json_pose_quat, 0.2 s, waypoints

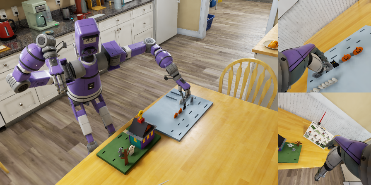R 419 -275 497, 0 0 -100, 99 -15 0, 96, tips 15 -12 123, 21 106 124, 4 106 125, -13 107 122. L 466 522 103, 7 2 -100, -95 -30 -8, 1, tips 15 -39 124, 24 -54 125, 6 -55 125, -10 -42 57. Base. Camera 1500 -505 1111, -71 44 -55, 56 83 -5
{"right": {"position": [0.419, -0.275, 0.497], "rotation": [0.001, -0.759, -0.651, 0.001], "gripper": 0.096, "thumb": [0.015, -0.012, 0.123], "index": [0.021, 0.106, 0.124], "middle": [0.004, 0.106, 0.125], "ring": [-0.013, 0.107, 0.122]}, "left": {"position": [0.466, 0.522, 0.103], "rotation": [0.030, -0.804, 0.593, -0.025], "gripper": 0.001, "thumb": [0.015, -0.039, 0.124], "index": [0.024, -0.054, 0.125], "middle": [0.006, -0.055, 0.125], "ring": [-0.010, -0.042, 0.057]}, "base": [0.000, 0.000, 0.000]}

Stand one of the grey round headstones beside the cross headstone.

{"right": {"position": [0.418, -0.275, 0.497]}, "left": {"position": [0.457, 0.470, 0.114], "gripper": 0.000, "thumb": [0.016, -0.052, 0.119], "index": [0.022, -0.048, 0.123], "middle": [0.005, -0.048, 0.122], "ring": [-0.010, -0.043, 0.056]}}
